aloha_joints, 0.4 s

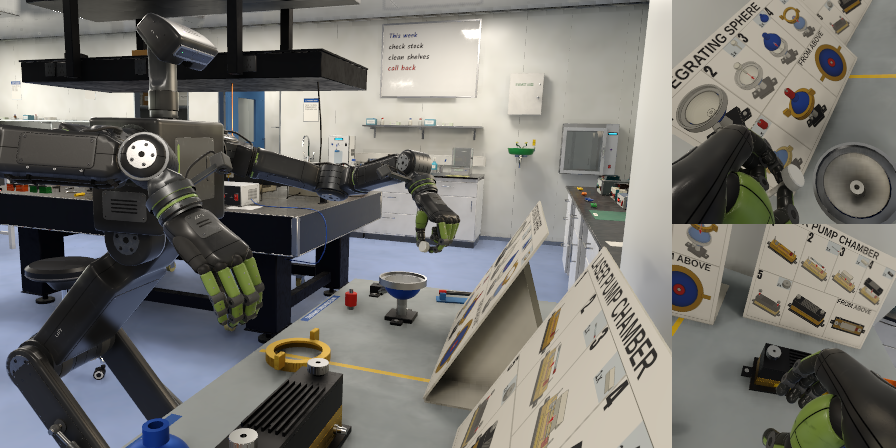R joints 61 98 -63 117 -105 54 -127, 419 -445 155, 7 22 -97, 92 -39 -3, 36, tips 15 22 125, 21 73 125, 4 73 125, -12 73 122, -28 75 109. L joints 73 26 -61 70 77 -65 -3, 623 77 136, -5 -12 -99, -75 66 -5, 0, tips 18 -36 105, 19 -53 108, 6 -44 65, -10 -41 58, -21 -41 52. Torso joints 378. Base. Camera 735 -1071 379, -27 95 -16, 96 28 2
[1.277, 0.447, -1.063, 1.214, 1.341, -1.132, -0.057, 0.00, 0.018, -0.036, 0.105, 0.019, -0.053, 0.108, 0.006, -0.044, 0.065, -0.010, -0.041, 0.058, -0.021, -0.041, 0.052, 1.071, 1.718, -1.093, 2.034, -1.837, 0.937, -2.213, 0.38, 0.015, 0.022, 0.125, 0.021, 0.073, 0.125, 0.004, 0.073, 0.125, -0.012, 0.073, 0.122, -0.028, 0.075, 0.109, 0.378, 0.000, 0.000, 0.000]

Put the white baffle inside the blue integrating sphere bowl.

[1.225, 0.446, -1.093, 1.430, 1.205, -1.066, 0.397, 0.01, 0.018, -0.039, 0.104, 0.019, -0.051, 0.106, 0.006, -0.044, 0.065, -0.010, -0.041, 0.058, -0.021, -0.041, 0.052, 1.078, 1.593, -1.064, 2.078, -1.807, 0.906, -2.159, 0.38, 0.015, 0.021, 0.125, 0.021, 0.073, 0.125, 0.004, 0.073, 0.125, -0.012, 0.074, 0.122, -0.028, 0.075, 0.109, 0.378, 0.000, 0.000, 0.000]
